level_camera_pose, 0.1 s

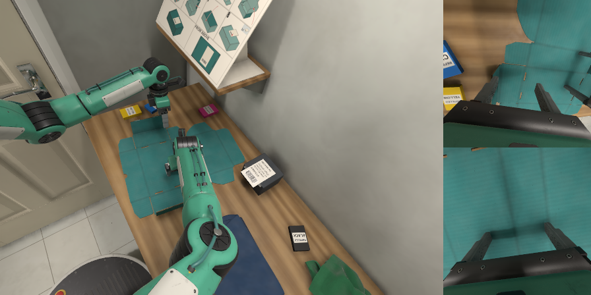R -53 787 448, -8 98 19, 91 0 41, 108. L -150 702 628, 5 99 -14, 39 -15 -91, 74. Base. Camera 803, 10 81 58, 99 -13 0
R487697362492598519591500541108 L462675407505599486539485409074 B500500500

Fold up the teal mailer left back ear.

R487699362492598519592499540108 L470681410502600493539492408074
